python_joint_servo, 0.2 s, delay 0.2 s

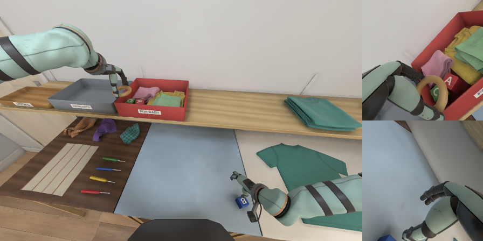R joints 61 78 -117 137 -1 -66 123, 299 -257 103, 11 -4 -99, 94 32 9, 62, tips 13 2 105, 18 76 105, 3 77 105. L joints 100 77 -77 104 102 -76 70, 540 235 462, 7 -2 -100, -99 11 -7, 68, tips 13 3 105, 17 -78 107, 3 -77 105. Torso joints 322. Base. Head 0 40. Camera 105 -1 698, 73 0 -68, 0 -100 0
right.servo_j([1.059, 1.359, -2.050, 2.391, -0.015, -1.148, 2.155])
right.gripper.move(0.062)
right.move_thumb(0.013, 0.002, 0.105)
right.move_index(0.018, 0.076, 0.105)
right.move_middle(0.003, 0.077, 0.105)
left.servo_j([1.739, 1.345, -1.348, 1.820, 1.781, -1.333, 1.225])
left.gripper.move(0.068)
left.move_thumb(0.013, 0.003, 0.105)
left.move_index(0.017, -0.078, 0.107)
left.move_middle(0.003, -0.077, 0.105)
torso.move(0.322)
base.move(0.000, 0.000, 0.000)
head.move(0.000, 0.700)

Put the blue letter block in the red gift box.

right.servo_j([0.993, 1.405, -2.099, 2.392, -0.137, -1.159, 2.192])
right.move_index(0.018, 0.077, 0.105)
left.servo_j([1.712, 1.151, -1.338, 1.505, 1.794, -1.300, 1.071])
left.gripper.move(0.053)
left.move_thumb(0.012, -0.010, 0.106)
left.move_index(0.017, -0.074, 0.107)
left.move_middle(0.003, -0.067, 0.105)
head.move(0.002, 0.699)
